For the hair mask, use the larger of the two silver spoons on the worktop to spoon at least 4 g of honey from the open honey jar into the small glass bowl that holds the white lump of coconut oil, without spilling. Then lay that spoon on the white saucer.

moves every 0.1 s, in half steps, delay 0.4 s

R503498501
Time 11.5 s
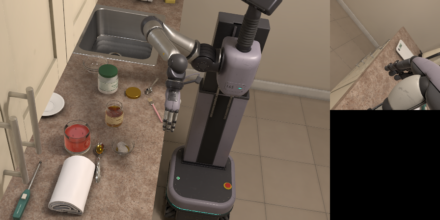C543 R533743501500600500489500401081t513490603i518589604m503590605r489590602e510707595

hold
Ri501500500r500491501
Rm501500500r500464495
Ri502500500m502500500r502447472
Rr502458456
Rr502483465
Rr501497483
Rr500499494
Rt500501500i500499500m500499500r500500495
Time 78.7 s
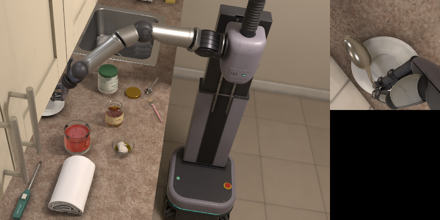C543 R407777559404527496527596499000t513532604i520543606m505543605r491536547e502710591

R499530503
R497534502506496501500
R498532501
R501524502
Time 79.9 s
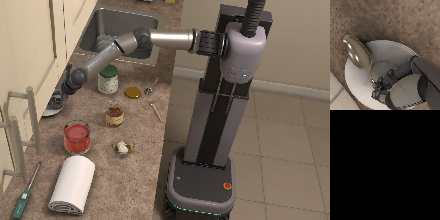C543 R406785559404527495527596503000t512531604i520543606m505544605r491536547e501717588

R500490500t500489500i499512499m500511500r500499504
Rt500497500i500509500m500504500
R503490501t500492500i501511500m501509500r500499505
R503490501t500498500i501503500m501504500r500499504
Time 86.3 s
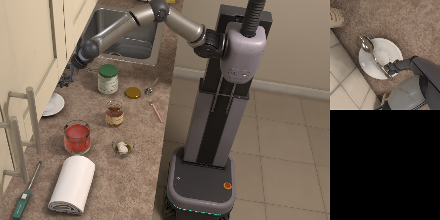C543 R418750558404527495527596503081t512490603i520589604m506589605r492534555e514684588

hold
hold
hold
hold
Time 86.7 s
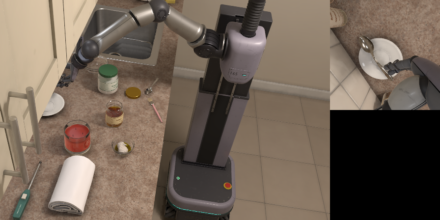C543 R418750558404527495527596503081t512490603i520589604m506589605r492534555e514684588

hold
hold
hold
hold
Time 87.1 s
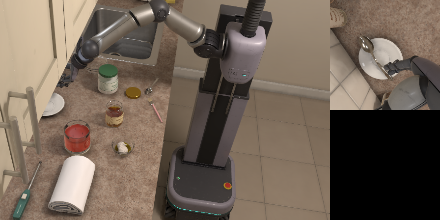C543 R418750558404527495527596503081t512490603i520589604m506589605r492534555e514684588

hold
hold
hold
hold
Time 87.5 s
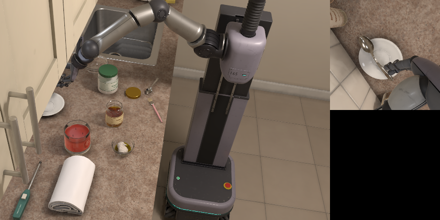C543 R418750558404527495527596503081t512490603i520589604m506589605r492534555e514684588

hold
hold
hold
hold
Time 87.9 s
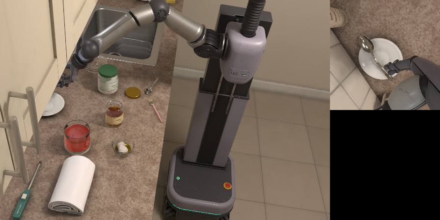C543 R418750558404527495527596503081t512490603i520589604m506589605r492534555e514684588

hold
hold
hold
hold
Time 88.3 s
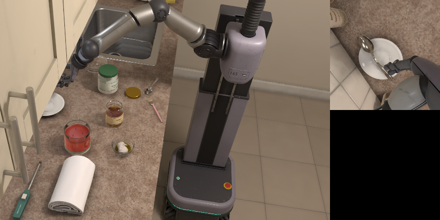C543 R418750558404527495527596503081t512490603i520589604m506589605r492534555e514684588

hold
hold
hold
hold
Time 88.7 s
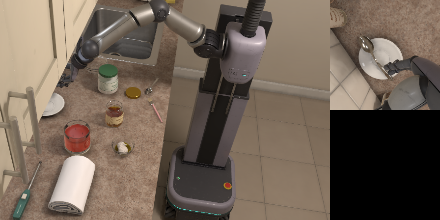C543 R418750558404527495527596503081t512490603i520589604m506589605r492534555e514684588

hold
hold
hold
hold
